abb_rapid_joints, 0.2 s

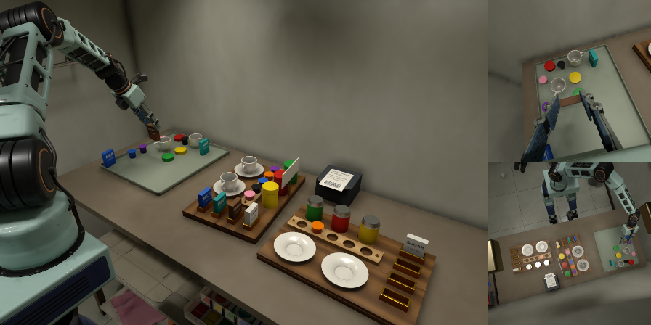R joints -52 55 -17 68 -11 37 52, 631 425 950, 50 0 -86, 0 -100 0, 48. Torso joints 385. Base. Camera -110 -559 1424, 71 52 -49, 58 -81 -1
MoveAbsJ [-52.2,54.8,-17.3,67.9,-11.0,36.8,52.3], vmax, fine, tool0;
g_MoveTo 47.7;
Set_torso [385.3];
Set_base [0.0,0.0,0.0];

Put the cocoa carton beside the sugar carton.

MoveAbsJ [-50.4,47.8,-17.6,77.6,-11.6,33.4,49.5], vmax, fine, tool0;
g_MoveTo 44.8;
